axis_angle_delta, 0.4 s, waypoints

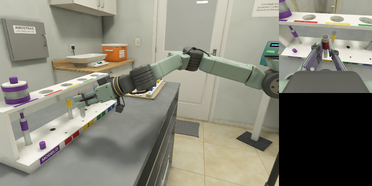R 789 550 128, 85 34 -41, 38 -93 0, 16. Base. Camera 301 870 343, 56 -77 -32, -81 -59 2

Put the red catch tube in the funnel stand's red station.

position: 4.0 7.3 -2.1; rotation: 0.23 0.00 0.97 2.3; gripper: 0.9
base: 0.0 0.0 0.0
